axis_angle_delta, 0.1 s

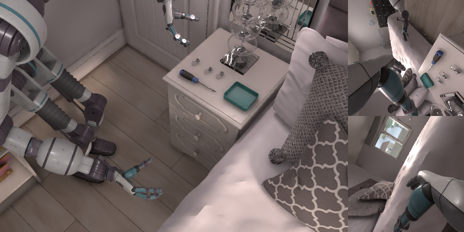R 521 -287 626, 86 51 4, 51 -85 -8, 119, tips 21 -14 152, 30 130 154, 6 130 155. L 550 306 909, 89 -6 -44, 15 97 17, 119, tips 21 14 152, 30 -130 154, 6 -130 154. Base. Camera 793 -895 2018, -15 55 -82, 97 23 -3

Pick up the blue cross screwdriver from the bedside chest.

right position: 0.0 0.0 0.0
left position: 0.0 -0.1 -0.1; rotation: -0.87 0.08 0.49 3.4; index: 0.0 0.0 0.0; middle: 0.0 0.0 0.0
base: 0.0 0.0 0.0
